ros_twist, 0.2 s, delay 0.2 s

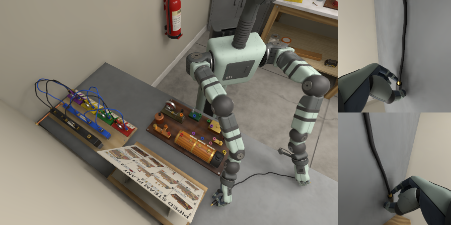R 692 -232 11, 15 -64 -75, 97 24 0, 14, tips 12 21 105, 13 58 105, 6 36 62, -8 34 56. L 669 223 11, 30 56 -77, -88 47 0, 16, tips 13 -20 105, 13 -59 106, 6 -37 62, -8 -33 55. Base. Camera 745 -428 994, -52 4 -86, 15 99 -5

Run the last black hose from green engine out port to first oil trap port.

right_twist: {linear: {x: 0.005, y: -0.003, z: -0.001}, angular: {x: 0.00, y: 0.00, z: 0.00}}
right_gripper: {position: 0.004}
right_thumb: {thumb_x: -0.003, thumb_y: 0.005, thumb_z: 0.001}
right_index: {index_x: -0.002, index_y: -0.018, index_z: 0.001}
right_middle: {middle_x: 0.000, middle_y: 0.000, middle_z: 0.000}
right_ring: {ring_x: 0.000, ring_y: 0.000, ring_z: 0.000}
left_twist: {linear: {x: -0.001, y: 0.002, z: 0.000}, angular: {x: 0.00, y: 0.00, z: 0.00}}
left_gripper: {position: 0.004}
left_thumb: {thumb_x: -0.002, thumb_y: -0.017, thumb_z: 0.000}
left_index: {index_x: 0.003, index_y: 0.024, index_z: 0.002}
left_middle: {middle_x: 0.000, middle_y: 0.000, middle_z: 0.000}
left_ring: {ring_x: 0.000, ring_y: 0.000, ring_z: 0.000}
cmd_vel: {linear: {x: 0.000, y: 0.000}, angular: {z: 0.00}}
